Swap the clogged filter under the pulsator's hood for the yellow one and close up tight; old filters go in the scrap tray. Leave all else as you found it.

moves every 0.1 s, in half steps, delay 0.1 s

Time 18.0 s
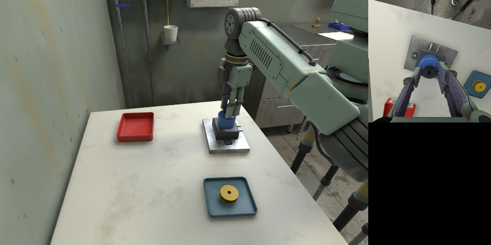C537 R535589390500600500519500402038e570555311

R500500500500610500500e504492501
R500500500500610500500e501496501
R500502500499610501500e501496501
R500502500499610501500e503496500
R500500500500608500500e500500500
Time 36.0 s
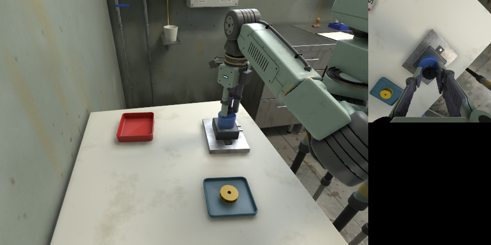C537 R535589390500600500571500571029e568558311

hold
hold
hold
R500500500500474500500e514480499
R500500500500432500500e533452500
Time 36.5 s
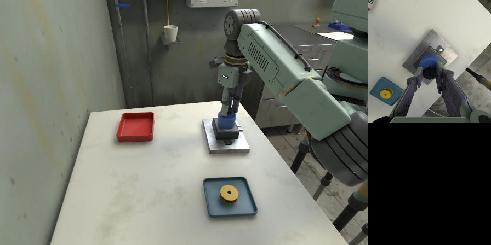C537 R535589390500600500569500572028e569556311

R500500500500400500500
R500500500500392500500e543438507
R500500500500390500500e524464506
R500500500500388500500e504494501
R500500500501388499500e494506500
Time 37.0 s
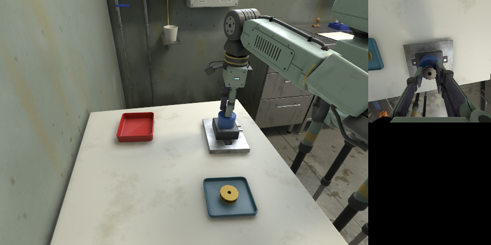C537 R535589390500600500483500598028e576546312

R500500500500390500500e499502499
R500500500500388500500e504496501
R500500500500390500500e504496501
R500500500500392500500e500500500
R500500500500390500500e493508499
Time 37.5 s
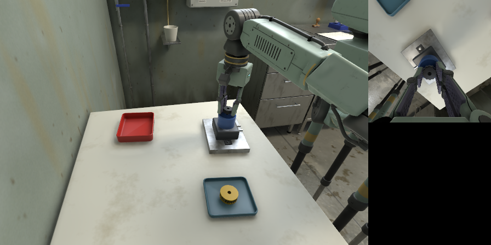C537 R535589390500600500411500545028e577545312

R500500500500388500500e496506499
R500500500500388500500e501498499
R500500500500390500500e503496500
R500500500500388500500e500502497
R500500500500390500500e501500499
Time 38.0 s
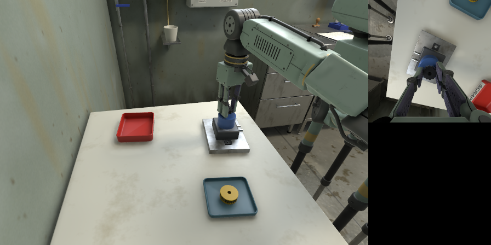C537 R534589390500600500422500437028e576546312

R500500500500392500500e506494500
R500500500500390500500e501500499
R500500500500390500500e497506497
R500502500501388501500e497508497
R500502500500388500500e501500499
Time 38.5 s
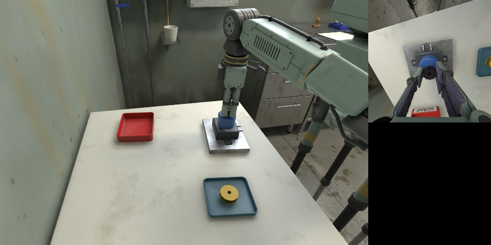C537 R535589390500600500502500400028e576545312

R500502500500392500500e504494501
R500502500500390500500e503498500
R500502500500388500500e500502500
R500502500500390500500e509488502
R499498501500416500500e506492500
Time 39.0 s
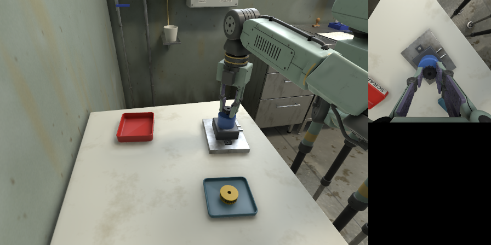C537 R535589390500600500588500452028e577545312

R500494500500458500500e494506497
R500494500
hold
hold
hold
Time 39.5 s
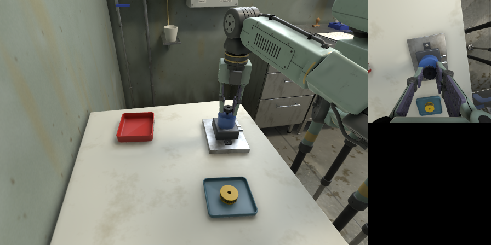C537 R535588390500600500599500489028e576545312

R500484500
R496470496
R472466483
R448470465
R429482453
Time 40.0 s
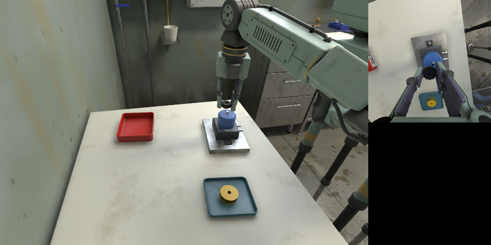C537 R529582386501600500599499489029e576544313

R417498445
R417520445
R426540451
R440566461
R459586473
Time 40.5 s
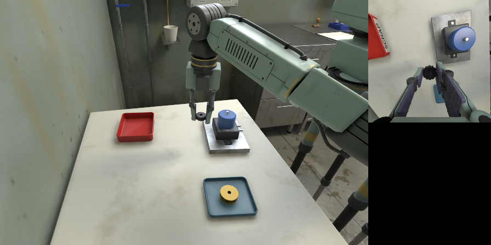C537 R509589373501600500599499489028e570552312

R477600484e498548482
R490598493500500503500e502542483
R499582499e502538486
R500564500e501530490
R500538500
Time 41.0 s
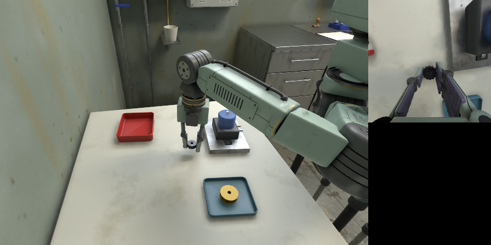C537 R506611371500600500599500489028e570561309

R500520500
R500508500
hold
hold
R500500500500500500540
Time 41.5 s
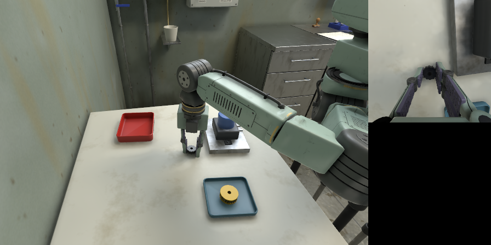C537 R506615371500600500599500489028e570564308

R500500500500500500540
R500500500500500500540
R500500500500500500539
hold
hold
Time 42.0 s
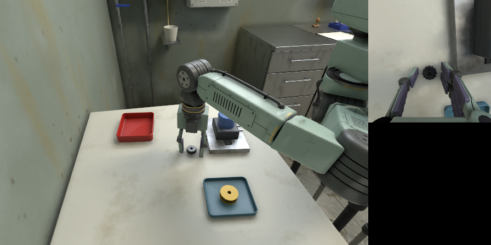C537 R506615371500600500599500489056e570564308

hold
hold
hold
hold
R500490500
R500474500
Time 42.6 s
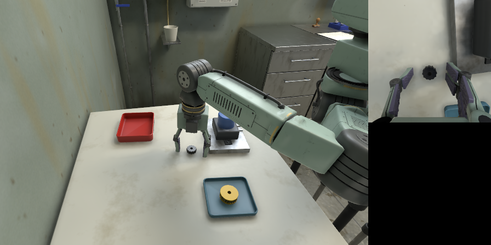C537 R506614371500600500599500489074e570564308

R501452501
R501432501
R504414504e503456514
R513408509e505452515
R529412521e509452514
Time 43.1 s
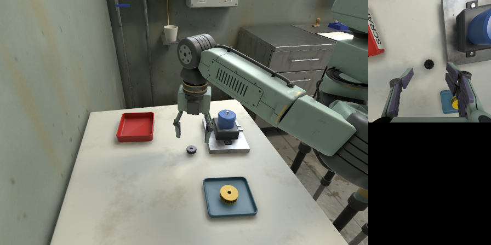C537 R506597371500600500599500489074e570557310

R548428533
R564454543
R576478551
R580494552
R575502548e516482501
